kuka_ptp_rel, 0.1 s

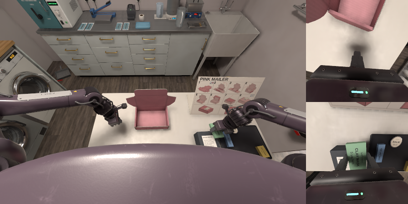R joints 59 86 -97 113 -55 -16 106, 306 -392 122, 0 0 -100, 12 -99 0, 55. L joints 74 58 -112 111 -52 -15 64, 364 214 112, 0 -13 -99, -96 -29 3, 0. Torso joints 891. Base. Head 0 60. Camera 121 -1 785, 50 0 -87, 0 -100 0

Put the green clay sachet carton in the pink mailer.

R: PTP_REL {A1 0.70, A2 -3.47, A3 -0.28, A4 0.69, A5 -1.38, A6 -1.45, A7 4.39}
R: GRIP(53.1)
